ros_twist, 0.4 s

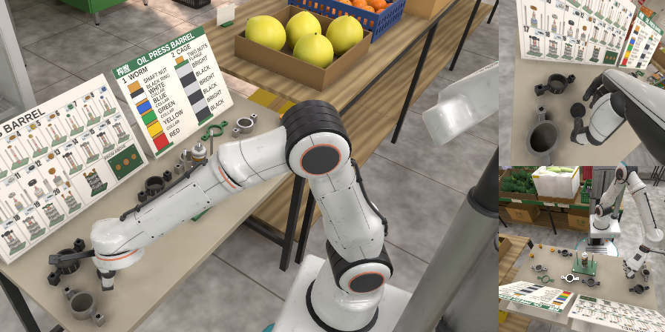R 605 173 25, 11 9 -99, 62 -79 0, 31, tips 23 30 158, 23 103 159, 9 62 105, -14 57 94, -30 55 85. Base. Camera 73 635 959, 27 -69 -67, -91 -41 6

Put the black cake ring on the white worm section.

twist: {linear: {x: 0.006, y: -0.014, z: -0.054}, angular: {x: 0.00, y: 0.00, z: -0.28}}
gripper: {position: 0.031}
thumb: {thumb_x: 0.000, thumb_y: 0.000, thumb_z: 0.000}
index: {index_x: 0.000, index_y: 0.000, index_z: 0.000}
middle: {middle_x: 0.000, middle_y: 0.000, middle_z: 0.000}
ring: {ring_x: 0.000, ring_y: 0.000, ring_z: 0.000}
little: {little_x: 0.000, little_y: 0.000, little_z: 0.000}
cmd_vel: {linear: {x: 0.000, y: 0.000}, angular: {z: 0.000}}
